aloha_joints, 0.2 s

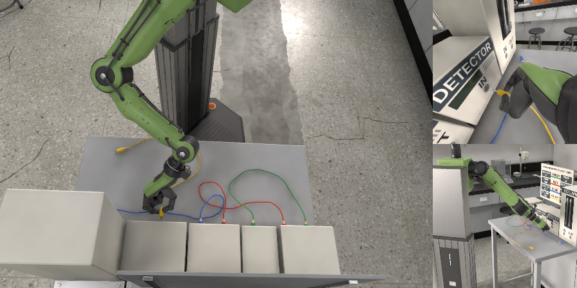R joints -24 49 98 -81 168, 313 -571 43, 54 -36 -76, -68 -72 -14, 1, tips 17 35 106, 18 57 109, 6 45 62, -10 43 56. Torso joints 808. Base. Camera 546 -714 1008, -24 40 -88, 76 65 9
[-0.415, 0.855, 1.717, -1.410, 2.928, 0.01, 0.017, 0.035, 0.106, 0.018, 0.057, 0.109, 0.006, 0.045, 0.062, -0.010, 0.043, 0.056, 0.808, 0.000, 0.000, 0.000]

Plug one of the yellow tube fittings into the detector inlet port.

[-0.398, 0.855, 1.701, -1.409, 2.912, 0.00, 0.021, 0.058, 0.091, 0.025, 0.033, 0.089, 0.006, 0.045, 0.063, -0.010, 0.043, 0.056, 0.808, 0.000, 0.000, 0.000]
